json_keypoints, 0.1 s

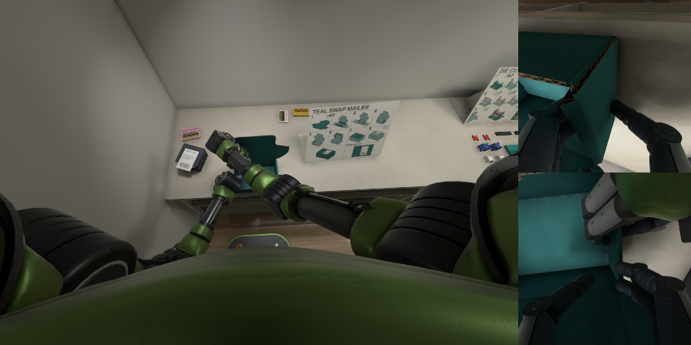R 500 72 102, 3 5 -100, -1 100 5, 23, tips 0 -21 146, 12 20 147, -12 20 147. L 455 94 37, 41 -31 -86, 12 95 -28, 10, tips 0 14 144, 12 -14 145, -12 -12 144. Base. Camera 91 -2 978, 39 -2 -92, -6 -100 0
{"right": {"points": [496.3, 65.2, 222.0, 500.4, 50.0, 101.1, 500.1, 93.4, 103.4], "thumb": [0.0, -20.6, 145.7], "index": [11.5, 20.1, 146.5], "middle": [-11.5, 19.8, 146.7]}, "left": {"points": [406.7, 130.9, 140.2, 457.2, 108.3, 32.6, 453.6, 79.8, 41.1], "thumb": [0.0, 14.0, 144.4], "index": [11.5, -13.6, 145.0], "middle": [-11.5, -12.5, 144.3]}, "base": [0.0, 0.0, 0.000]}

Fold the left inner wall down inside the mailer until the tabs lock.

{"right": {"points": [492.4, 66.1, 213.3, 496.4, 50.8, 92.3, 496.0, 94.4, 94.7], "thumb": [0.0, -20.4, 145.6], "index": [11.5, 19.8, 147.0], "middle": [-11.5, 19.3, 146.8]}, "left": {"points": [405.7, 131.4, 136.5, 454.9, 104.2, 30.0, 452.5, 85.2, 35.7], "thumb": [0.0, 10.3, 143.5], "index": [11.5, -7.0, 142.8], "middle": [-11.5, -4.5, 141.2]}, "base": [0.0, -0.1, 0.000]}
